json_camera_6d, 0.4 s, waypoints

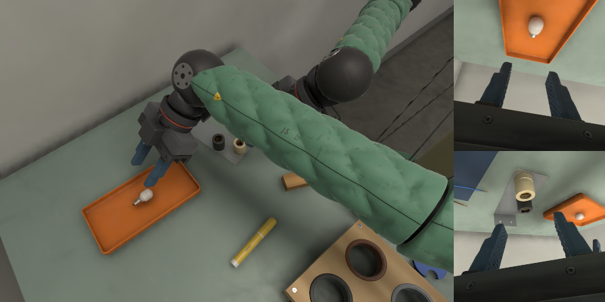R 54 -50 601, -67 36 65, -3 86 -51, 61. L -156 36 536, -55 71 44, 57 70 -43, 45. Camera 586, -1 -51 -86
{"right": {"position": [0.054, -0.050, 0.601], "rotation": [0.741, 0.358, 0.568, -0.026, 0.860, -0.509], "gripper": 0.061}, "left": {"position": [-0.156, 0.036, 0.536], "rotation": [0.613, -0.017, 0.790, 0.571, 0.700, -0.429], "gripper": 0.045}}

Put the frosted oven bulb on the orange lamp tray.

{"done": true}
